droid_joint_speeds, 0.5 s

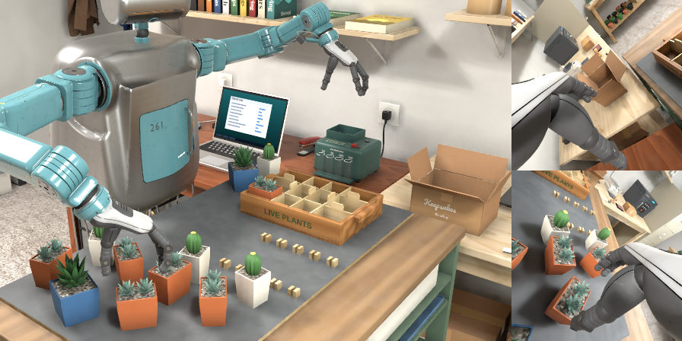R joints 90 83 -83 78 120 -66 -57, 472 -505 132, 0 0 -100, 71 70 0, 84, tips 15 -3 125, 21 96 126, 4 96 126. L joints 93 82 -60 114 80 -81 32, 468 400 264, 0 0 -100, -100 0 0, 96, tips 15 12 123, 21 -106 124, 4 -106 125. Torso joints 299. Base. Camera 1147 -1203 695, -48 79 -37, 85 52 1

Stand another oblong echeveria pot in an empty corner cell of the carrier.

[-0.18, -0.02, -0.05, -0.02, 0.07, 0.18, -0.14, 0.13, 0.000, 0.000, 0.000, 0.000, 0.000, 0.000, 0.000, 0.000, 0.000, 0.00, 0.00, 0.00, 0.00, 0.00, 0.00, 0.00, 0.00, 0.000, 0.000, 0.000, 0.000, 0.000, 0.000, 0.000, 0.000, 0.000, 0.000, 0.000, 0.000, 0.000]
